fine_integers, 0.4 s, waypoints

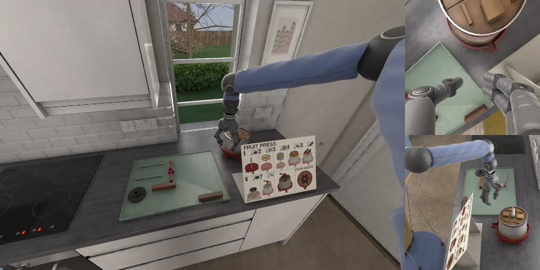R 793 -150 1089, 0 0 -100, -52 -85 0, 38, tips 0 -31 176, 15 30 178, -15 30 178. Base. Camera 146 -7 1625, 81 -1 -58, -1 -100 0
79297,-15010,108878,30205,-8509,29,3807,0,-3096,17628,1517,2955,17778,-1517,2967,17795,0,0,0

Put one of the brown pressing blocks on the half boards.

69255,-9141,104129,27562,-15177,-166,3822,0,-3035,17620,1517,2906,17767,-1517,2894,17783,0,-2,0
